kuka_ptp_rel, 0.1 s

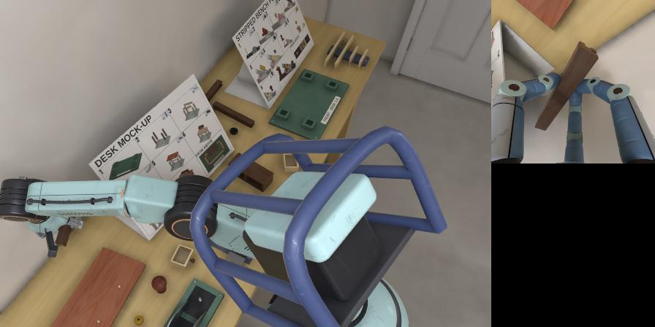R joints -25 41 48 -23 79 11, 617 200 188, 20 -25 -95, 94 32 11, 14, tips 0 -27 147, 9 6 143, -4 6 146. Torso joints 226. Base. Camera -39 451 1167, 28 -52 -80, -88 -48 1

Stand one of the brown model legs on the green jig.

PTP_REL {A1 0.13, A2 -2.25, A3 1.75, A4 -1.79, A5 1.08, A6 -2.97}
GRIP(0.0)
